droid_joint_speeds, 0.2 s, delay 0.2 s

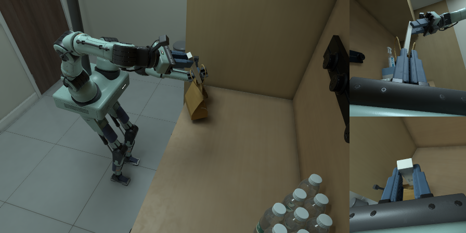R joints 17 18 5 56 47 62 126, 556 -265 388, 71 63 -31, 55 -77 -32, 23. L joints -34 94 -91 53 27 -107 -116, 559 -90 237, 8 -74 66, -89 -36 -30, 6. Torso joints 324. Camera 725 -972 801, -21 70 -68, 96 29 0

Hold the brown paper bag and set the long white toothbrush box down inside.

[0.11, 0.41, -0.04, -0.87, -0.01, 0.41, 0.25, 0.82, -0.28, -0.03, 0.25, 0.43, 0.08, 0.16, 0.20, 1.00, 0.000]
